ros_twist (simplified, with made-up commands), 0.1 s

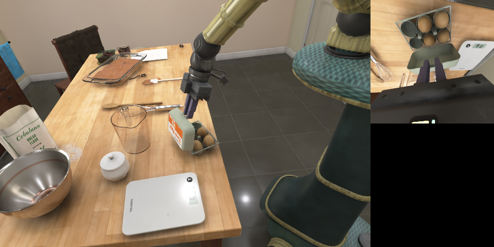R 387 449 1024, 14 33 -93, -91 42 1, 14. Camera -27 890 1461, 55 -56 -62, -76 -65 -9

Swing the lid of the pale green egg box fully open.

twist: {linear: {x: 0.069, y: 0.138, z: -0.013}, angular: {x: -0.37, y: 0.16, z: 0.01}}
gripper: {position: 0.014}
